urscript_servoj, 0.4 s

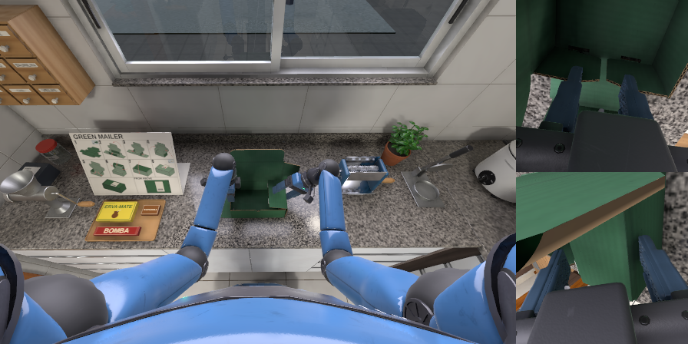R joints 6 12 88 42 -101 2, 504 -109 103, 0 67 -75, 1 -75 -67, 74. L joints -14 15 91 0 -105 -76, 510 108 85, 2 0 -100, -100 -1 -2, 41. Torso joints 836. Base. Head -1 56. Camera 96 -1 850, 57 -1 -82, -1 -100 0
servoj([0.0980, 0.2070, 1.5297, 0.7401, -1.7628, 0.0295]) # right
rq_move(54) # right
servoj([-0.2448, 0.2562, 1.5843, -0.0016, -1.8280, -1.3182]) # left
rq_move(144) # left
set_torso([0.836])
set_base([0.000, 0.000, 0.0000])
set_head([-0.0140, 0.9688])

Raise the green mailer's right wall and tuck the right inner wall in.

servoj([0.0979, 0.2189, 1.5021, 0.7425, -1.7571, 0.0259]) # right
rq_move(92) # right
servoj([-0.2399, 0.2627, 1.5391, 0.0046, -1.8032, -1.3254]) # left
rq_move(141) # left
set_torso([0.835])
